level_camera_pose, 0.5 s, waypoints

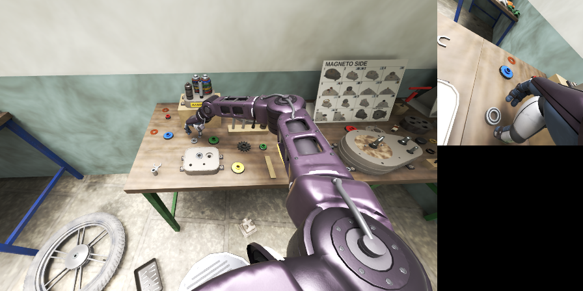R -112 506 515, 1 100 0, -88 1 47, 44, tips 13 12 105, 20 69 105, 5 69 105, -8 34 56, -18 33 50. Base. Head -29 49. Camera 556, 0 75 66, 100 0 0
R472627379501600500412501547044t500500500i500500500m500500500r500500500l500500500 B500500500 E500500

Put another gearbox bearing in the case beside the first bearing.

R470636378500600500412500547046t500498500m500501500l500500501
